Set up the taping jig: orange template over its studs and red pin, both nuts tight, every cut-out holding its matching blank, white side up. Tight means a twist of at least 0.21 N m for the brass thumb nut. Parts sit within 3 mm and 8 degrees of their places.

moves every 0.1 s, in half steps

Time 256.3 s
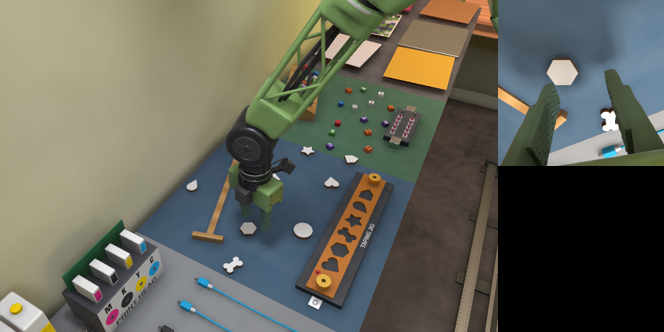C542 R499679400501600500574499433047e561520377

R474528528501466502500
R485532517501468502500
R493532508500472500500
R498518501500484500500
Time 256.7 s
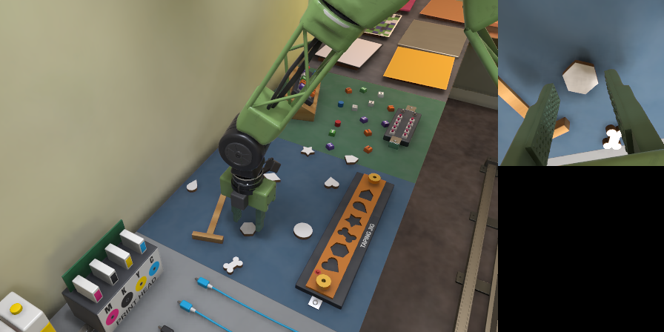C542 R496686403501600500587499451047e556525381

hold
R500500500
hold
hold
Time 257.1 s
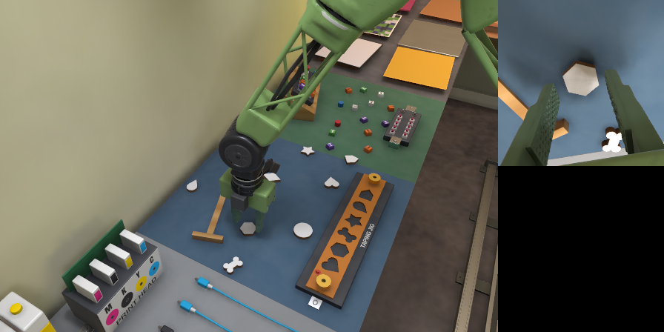C542 R496686403501600500587500451047e555526381

hold
R500508500
R500516500
R500520500
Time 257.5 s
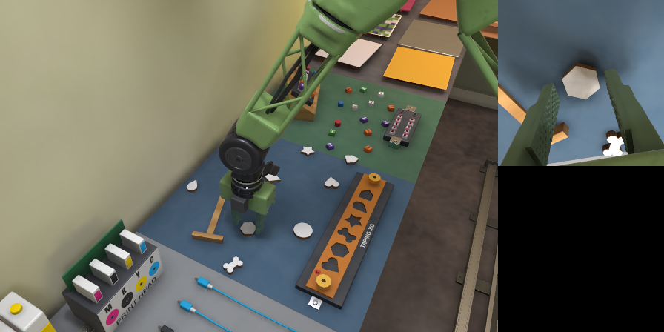C542 R496688403500600500587500451047e554527382

R500518500
R500512500
hold
hold
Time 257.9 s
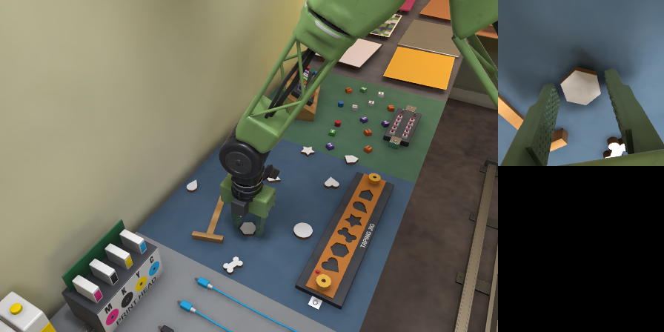C542 R496690403500600500587500451047e552528382

hold
R500500500500500500460
R500500500500500500460
R500500500500500500460
R500500500500500500466
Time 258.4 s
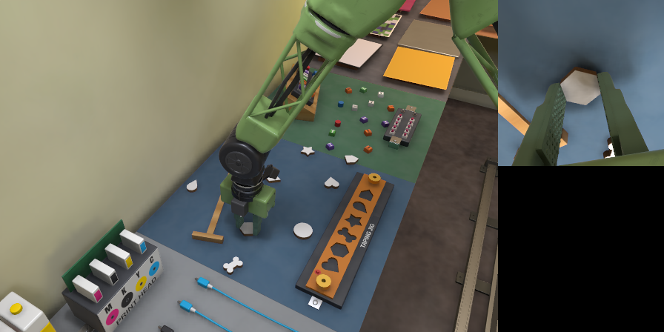C542 R496690403500600500587500451034e552528382

hold
hold
hold
hold
R504482499500494500500
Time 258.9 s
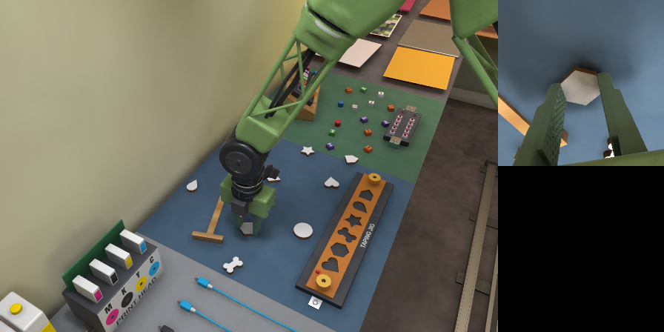C542 R496690403500600500587500451033e552528382

R510464497500486500500
R534454488500478500500
R558458479500474500500
R577470472500472500500
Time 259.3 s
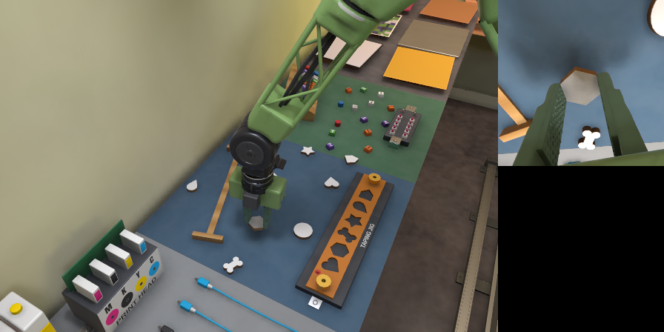C542 R503682401500600500594500465033e561521379

R586488467500472500500
R589498467499472498500
R592500468499474498500
R592500468500474500500
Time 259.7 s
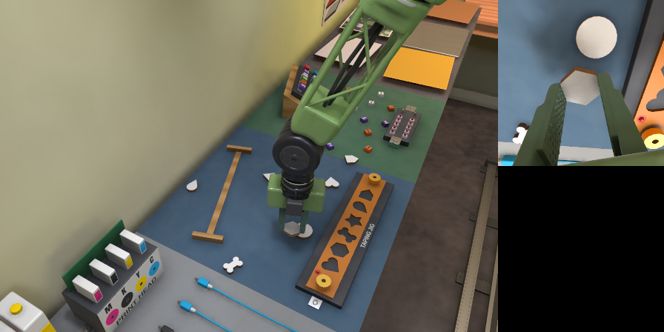C542 R523680394500600500599500485033e570513376

R591500466500474500500
R585502468499472498500
R576508473499472498500
R555514482499474498500
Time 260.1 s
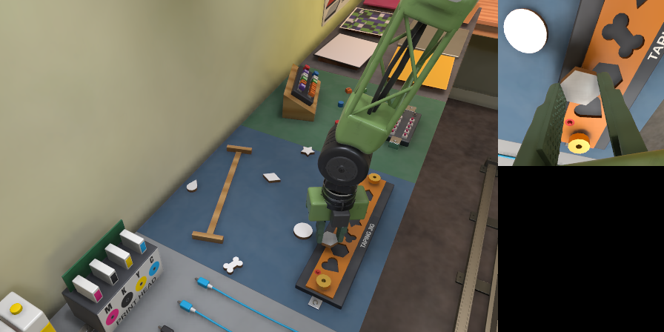C542 R541681387500600500600500506033e577509373

R533516489500478500500
R513512494502486499500
hold
hold
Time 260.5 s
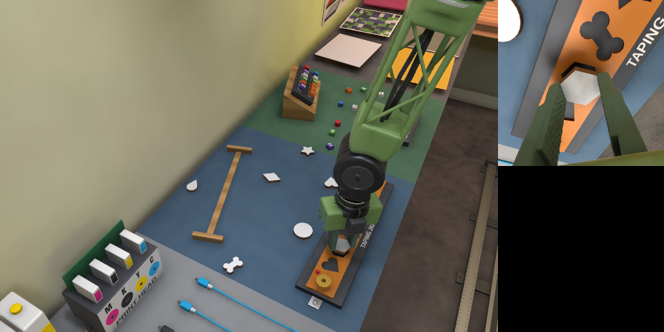C542 R546683385500600501598500518033e576509373

hold
R500508500
R500514500
R498516501
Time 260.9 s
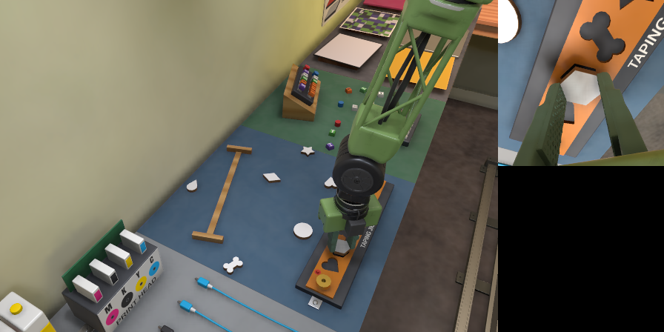C542 R546685385500600501598500517033e575510374

R498514501
hold
hold
hold
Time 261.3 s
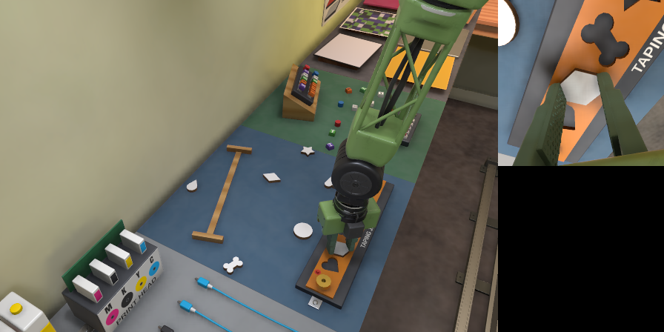C542 R546687386500600501598500517033e573511375

R500502500
hold
hold
R500500500500500500510
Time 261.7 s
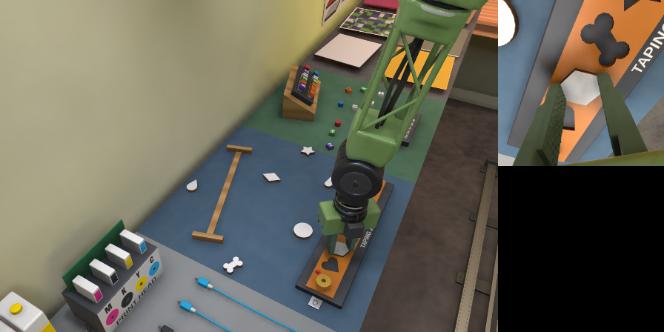C542 R546687385500600501598500517033e573512375

R500500500500500500506
hold
hold
hold
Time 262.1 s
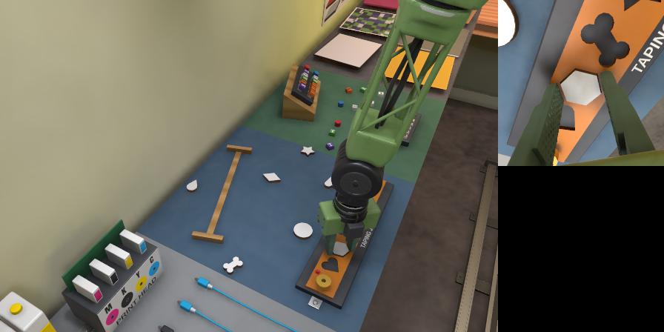C542 R546687386500600501598500517039e573512375

hold
R492482499500496500514
R478466497500490500500
R449466494498484501500
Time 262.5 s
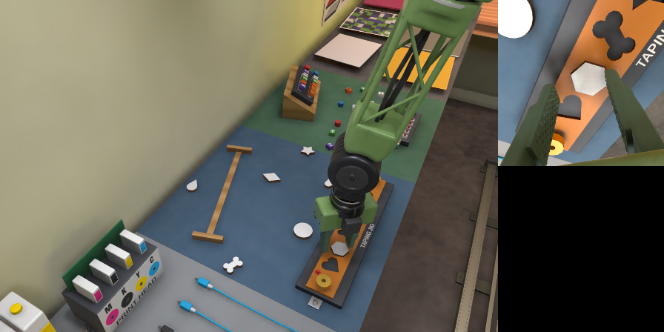C542 R542682385500600500597500522053e576509373

R421480491500480500500
R403490488500478500500
R399496486500480500500
R396500488500480500500
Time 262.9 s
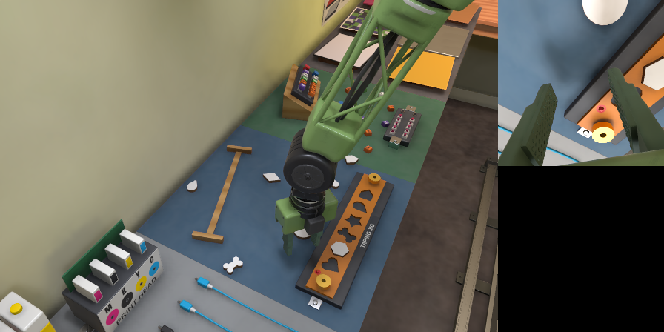C542 R521680383500600500593500537053e570512369

R396502488500480500500
R398500487498480501500
R399502489498480501500
R403508488501480502500
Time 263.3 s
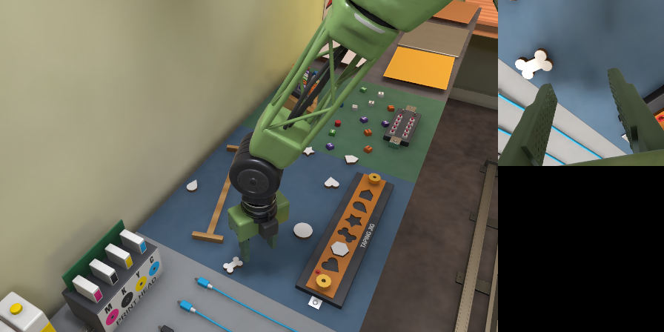C542 R501680380501600500587500550053e560518366

R414516489501478502500
R441524493500480503500
R470528498498484501500
R490518497500490500500
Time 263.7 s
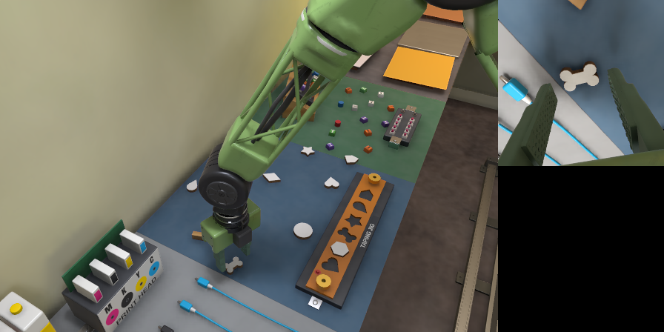C542 R488685379501600500578500563053e551525365

R497506500
hold
hold
R500510500
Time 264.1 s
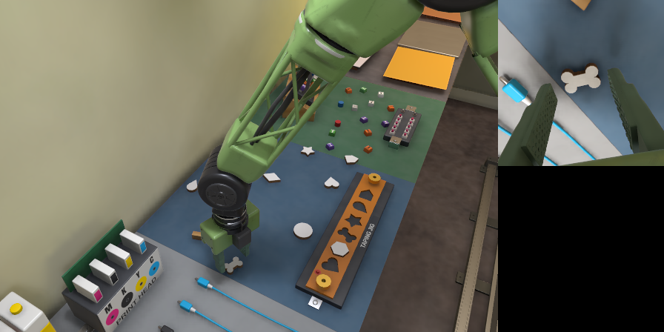C542 R488686379500600500578500563053e550526365

R500518500
R500522500
R500518500
R500512500
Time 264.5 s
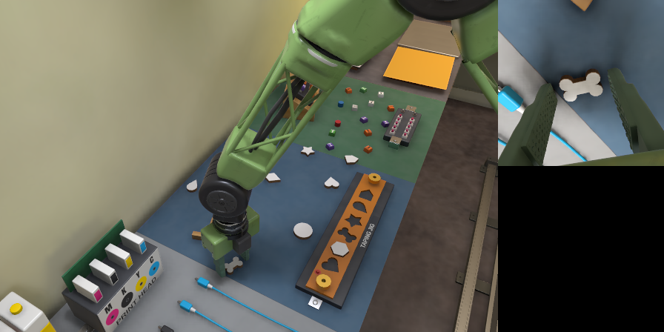C542 R488689378500600500578500563053e548528366

hold
hold
hold
R500500500500500500460
R500500500500500500460
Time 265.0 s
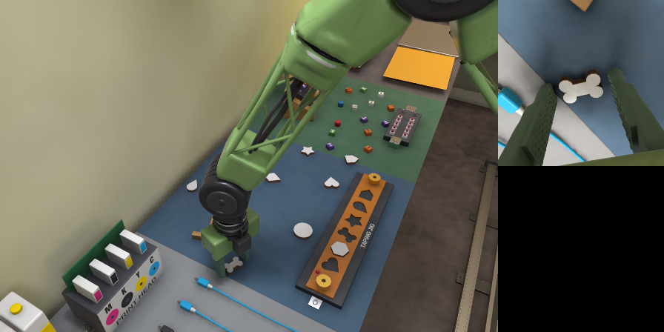C542 R488690379500600500578500563053e547529366

R500500500500500500460
R500500500500500500460
R500500500500500500490
R500500500500500500490
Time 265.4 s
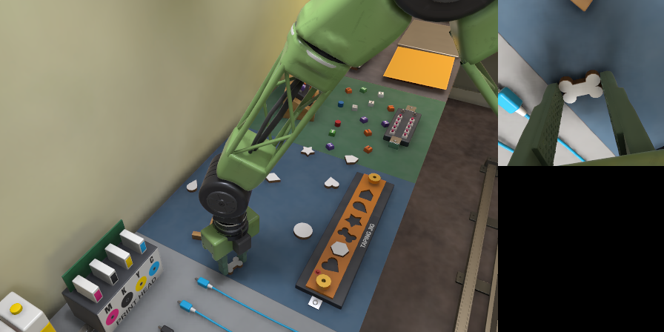C542 R488690379500600500578500563039e547529366

R500500500500500500490
hold
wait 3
R503480500500490500500
R510460503500478500500
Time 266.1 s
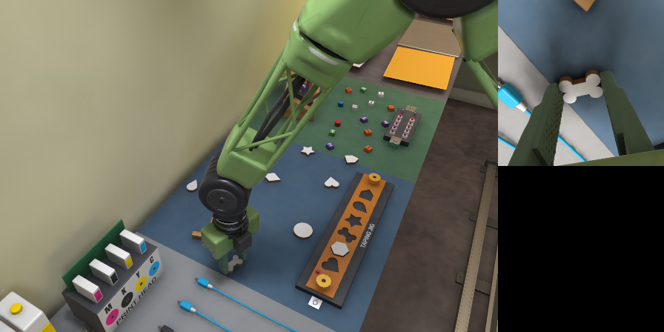C542 R488687379500600500574500567038e548528365

R522454505500470500500
R533462509500466500500
R547474511500464500500
R558482515500464500500
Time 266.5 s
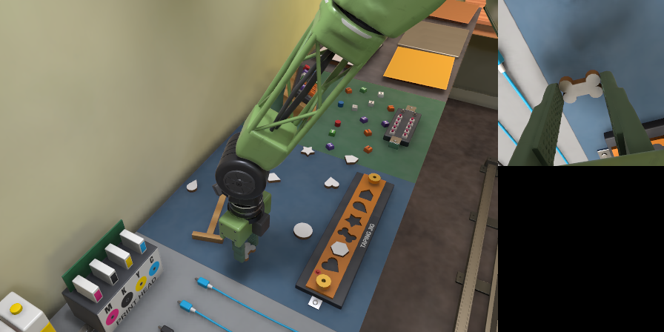C542 R495680380500600500557500582038e557521366

R566492519500464500500
R573498521499464498500
R575500520499464498500
R575500520500464500500
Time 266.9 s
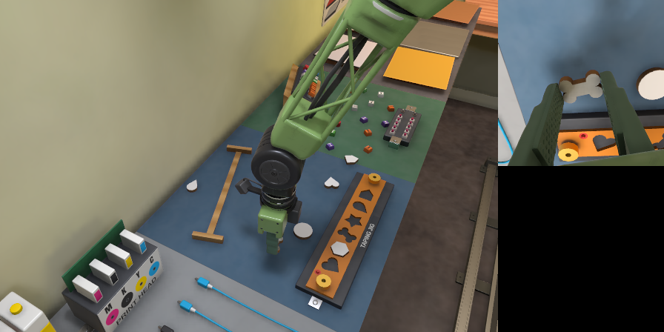C542 R512679385500600500529501596038e565515369

R576498519502464499500
R576500521502464499500
R575500520500464500500
R575500520500466500500
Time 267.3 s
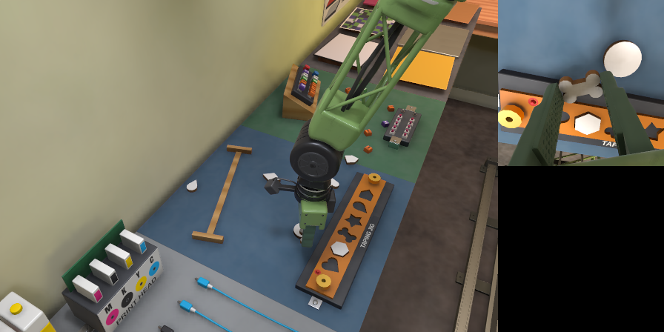C542 R529679389499600500502500600038e573511373

R575500520500466497500
R573500521500464497500
R568502518500464500500
R558506515500464500500
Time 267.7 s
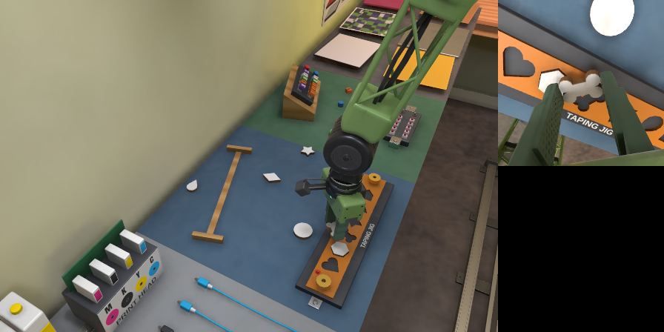C542 R544680394500600500475500597038e580508377

R547508511500464500500
R536512510500466500500
R522516508502468499500
R511516504502472499500
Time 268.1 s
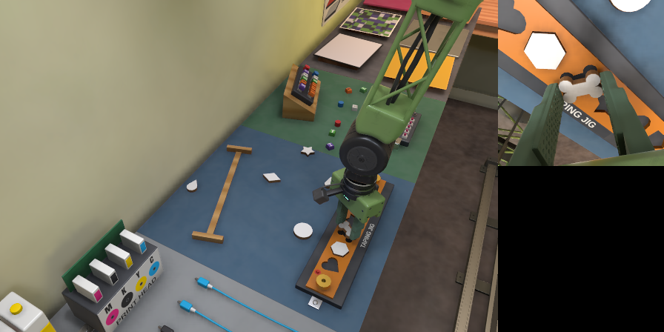C542 R551683396500600500451500587038e581508381

R506510501500484500500
hold
R500500500
hold
hold
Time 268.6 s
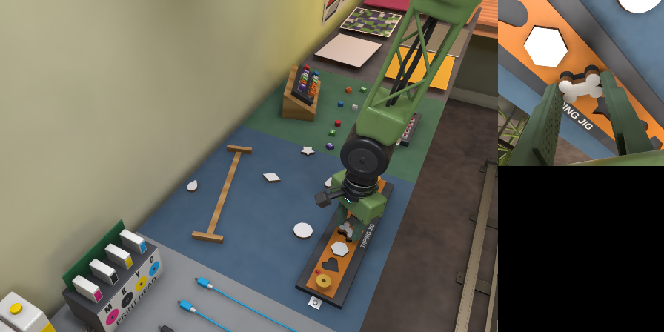C542 R552683396500600500447500585038e580509382

R499506498
R497514500
R498516501
R500514500
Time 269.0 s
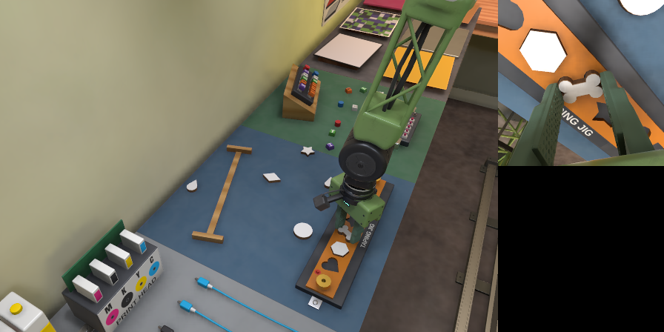C542 R551686396500600500447500585038e578511383

R502508499500498500500
R500504500
R500500500500500500500
hold
R500500500500500500510
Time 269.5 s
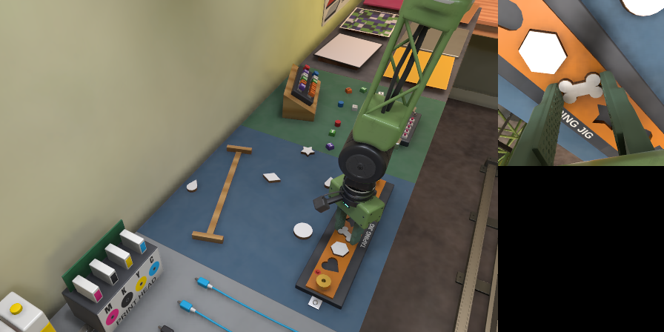C542 R551687396500600500447500585038e577511383

R500500500500500500506
hold
hold
hold
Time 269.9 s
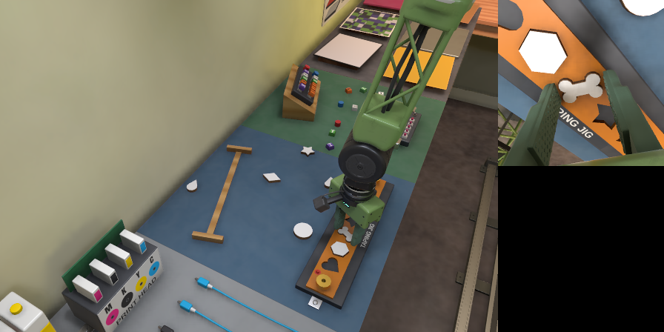C542 R551687396500600500447500585045e577511383

hold
R501486507500498500500
R499470521500494500500
R500468548500490500500
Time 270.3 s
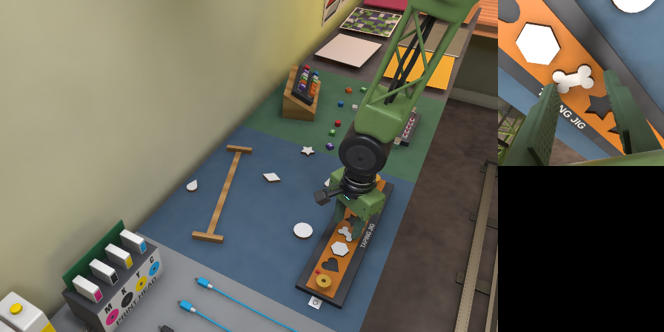C542 R551682399500600500444500583045e580509383

R499478575500488500500
R500490592500488500500
R499496598500488500500
R497502599500488500500
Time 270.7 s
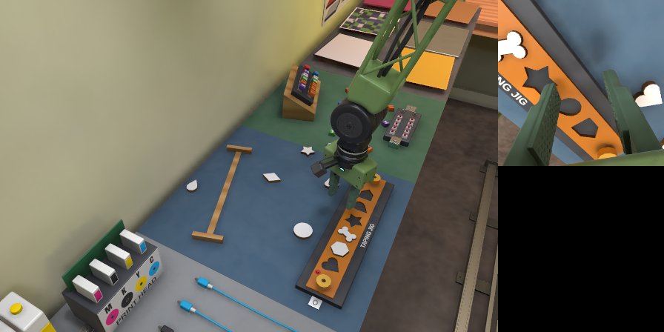C542 R551680419500600499437501577045e586509393

R499504598500488500500
R500508592503486500500
R500516580503486500500
R498524552500488500500
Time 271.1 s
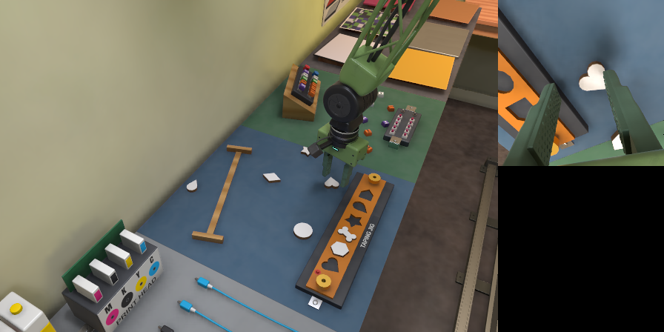C542 R551683438500600500429500571045e587514405

R500526528500490500500
R500518510
hold
hold
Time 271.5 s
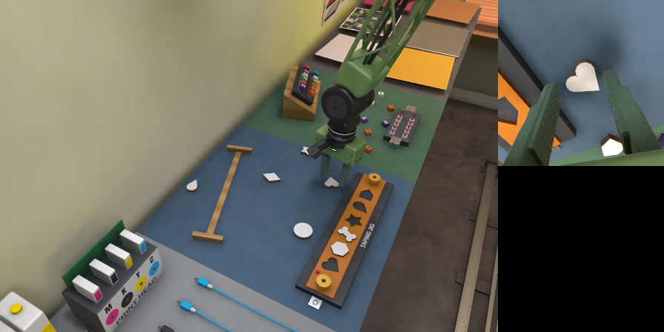C542 R551686440500600500427500568045e585517410

hold
R500510500
R500518500
R500522500
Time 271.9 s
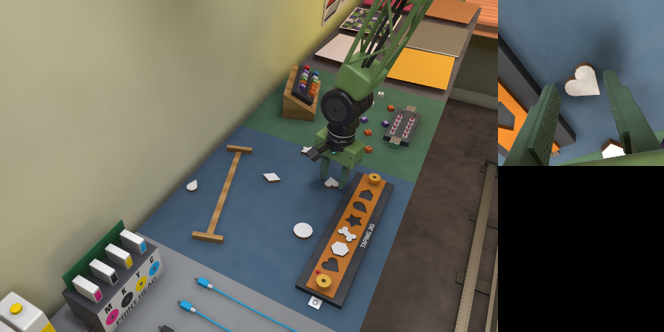C542 R551689440500600500427500568045e584518411

R499518498
hold
R500502500
hold
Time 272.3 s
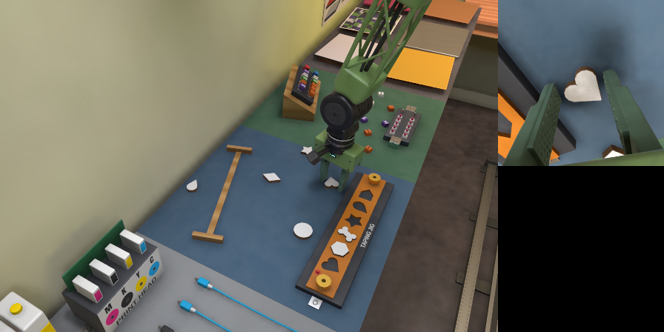C542 R551690440500600500427500568045e582520412

hold
R500500500500500500460
R500500500500500500460
R500500500500500500460
R500500500500500500464
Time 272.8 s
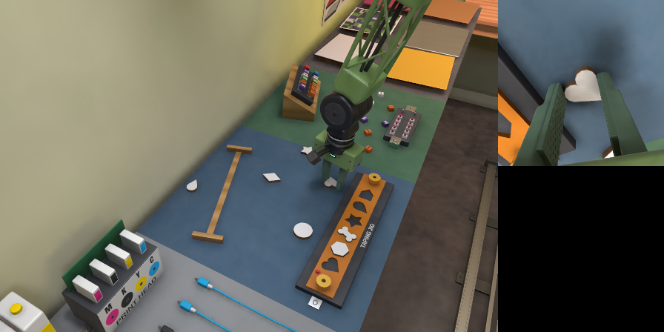C542 R551690440500600500427500568033e582520412

hold
hold
hold
hold
